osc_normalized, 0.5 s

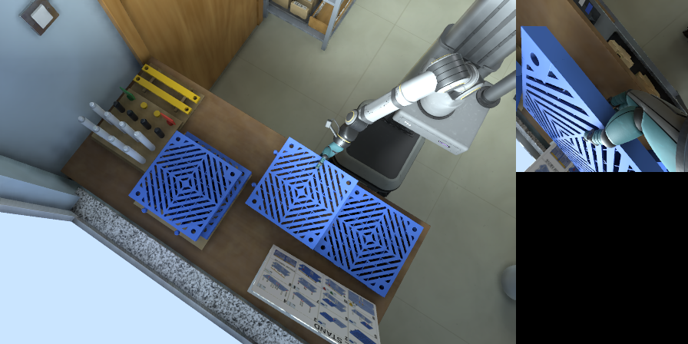R 528 -251 80, 100 -2 1, 1 -10 -99, 22, tips 17 22 106, 20 57 105, 2 55 103. Base. Camera 883 -277 1264, -18 -12 -98, -54 84 -1

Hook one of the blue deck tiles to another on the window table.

[0.001, 0.000, -0.056, 0.000, 0.008, -0.005, 0.82, 0.000, 0.000, 0.000, 0.000, 0.000, 0.000, 0.000, 0.000, 0.000, 0.000, 0.000, 0.000]
